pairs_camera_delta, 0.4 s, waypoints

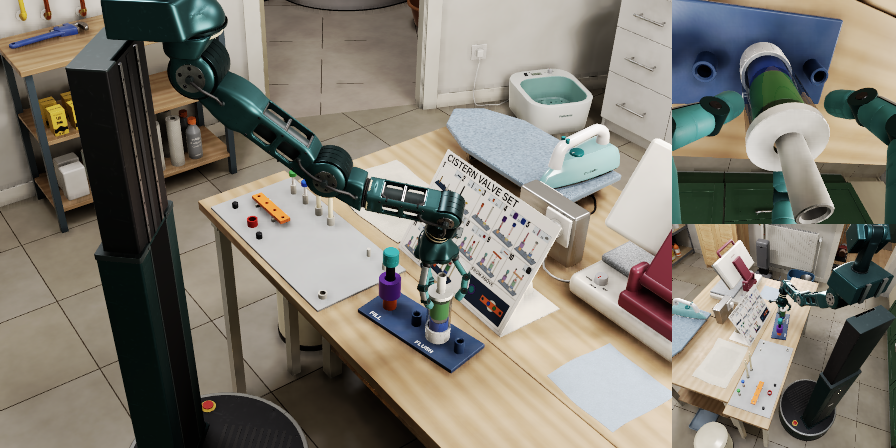R 236 161 1988, 11 92 38, 36 32 -88, 67, tips 0 -41 152, 36 21 153, -37 21 153. Base. Camera 1431, -1 -81 -58

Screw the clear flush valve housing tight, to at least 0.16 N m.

position x=+0 y=+0 z=-1 rotation rx=-0.7 ry=-40.2 rz=-28.1 grip=+1 thumb thumb_x=+0 thumb_y=+0 thumb_z=+0 index index_x=+0 index_y=+0 index_z=+0 middle middle_x=+0 middle_y=+0 middle_z=+0 | base forward=+0 left=+0 turn_left=+0.0
